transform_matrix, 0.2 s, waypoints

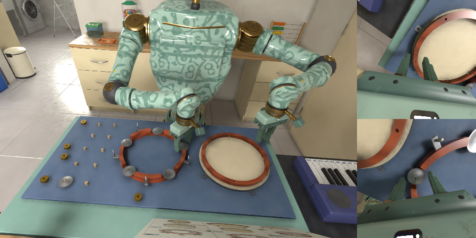R 443 -12 43, -1 0 -100, 78 -62 0, 56. L 430 296 97, 0 1 -100, 42 -91 0, 32. Base. Camera 991 -29 603, -78 -1 -62, -5 100 5
right matrix: 0.621 0.784 -0.005 0.443 0.784 -0.621 0.000 -0.012 -0.003 -0.004 -1.000 0.043; gripper: 0.056
left matrix: 0.906 0.423 0.002 0.430 0.423 -0.906 0.006 0.296 0.004 -0.005 -1.000 0.097; gripper: 0.032
base: 0.000 0.000 0.000

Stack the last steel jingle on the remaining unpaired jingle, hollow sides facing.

right matrix: 0.621 0.784 -0.003 0.448 0.784 -0.621 0.001 -0.020 -0.002 -0.003 -1.000 0.077
left matrix: 0.906 0.423 0.003 0.430 0.423 -0.906 0.006 0.296 0.005 -0.004 -1.000 0.097
